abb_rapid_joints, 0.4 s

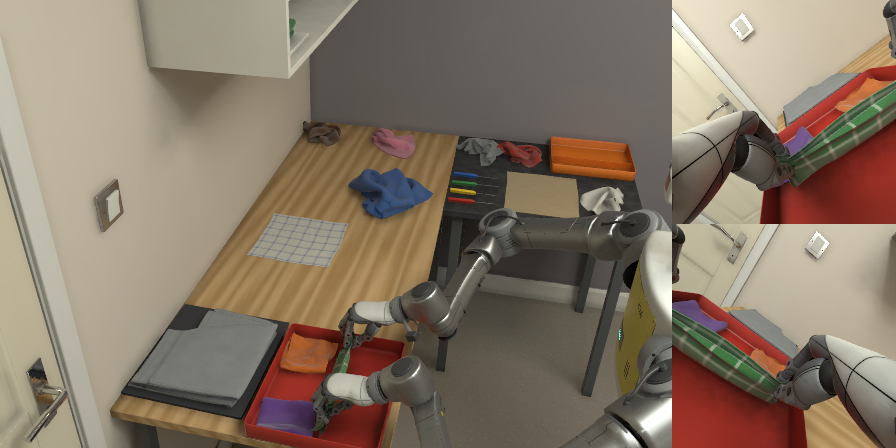R joints 54 44 -76 106 2 -70 91, 709 -117 67, 37 0 -93, 93 1 37, 0, tips 18 47 134, 26 59 137, 5 57 135, -11 51 132. L joints 52 42 -73 106 2 -73 89, 707 109 67, 36 1 -93, -93 -1 -36, 0, tips 18 -45 134, 23 -59 137, 7 -57 135, -11 -49 129. Torso joints 679. Base. Camera 426 1117 1195, 21 -82 -53, -97 -25 0
T_ROB_R: MoveAbsJ [53.8,44.2,-76.0,106.4,2.3,-69.6,91.5], vmax, fine, tool0;
T_ROB_R: g_MoveTo 0.0;
T_ROB_R: Set_thumb [17.9,46.9,134.2];
T_ROB_R: Set_index [26.0,59.3,137.2];
T_ROB_R: Set_middle [5.3,57.5,134.8];
T_ROB_R: Set_ring [-11.3,51.4,131.7];
T_ROB_L: MoveAbsJ [51.8,41.6,-72.8,106.1,1.9,-72.6,88.9], vmax, fine, tool0;
T_ROB_L: g_MoveTo 0.0;
T_ROB_L: Set_thumb [17.6,-44.6,133.6];
T_ROB_L: Set_index [22.6,-59.4,136.7];
T_ROB_L: Set_middle [6.8,-56.5,135.3];
T_ROB_L: Set_ring [-11.2,-49.5,129.3];
Set_torso [679.0];
Set_base [0.0,0.0,0.0];

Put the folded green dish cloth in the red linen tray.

T_ROB_R: MoveAbsJ [53.0,44.2,-76.2,106.8,1.1,-69.9,92.0], vmax, fine, tool0;
T_ROB_R: Set_thumb [21.0,75.2,120.4];
T_ROB_R: Set_index [20.6,35.5,127.0];
T_ROB_R: Set_middle [5.4,49.3,130.6];
T_ROB_L: MoveAbsJ [50.6,41.5,-72.9,106.6,0.0,-72.6,89.7], vmax, fine, tool0;
T_ROB_L: Set_thumb [20.6,-70.8,121.5];
T_ROB_L: Set_index [21.5,-39.3,128.3];
T_ROB_L: Set_middle [5.6,-49.0,130.8];
T_ROB_L: Set_ring [-11.3,-49.3,129.2];
Set_base [0.0,0.1,0.0];
